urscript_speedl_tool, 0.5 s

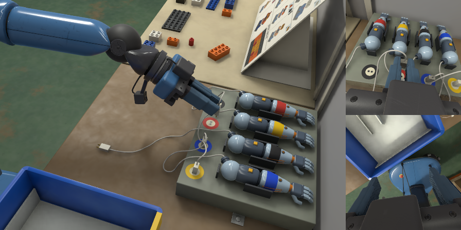R -275 401 240, 0 100 0, -66 0 -75, 94. L 106 477 502, 84 47 -26, -29 0 -96, 13. Camera 576, 3 71 70, 100 -5 0

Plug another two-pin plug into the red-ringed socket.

speedl(in_tool([0.000, 0.000, 0.000, 0.00, 0.00, 0.00]), a=5) # right
rq_move(0) # right
speedl(in_tool([-0.029, 0.004, 0.015, -0.01, 0.00, 0.02]), a=5) # left
rq_move(255) # left
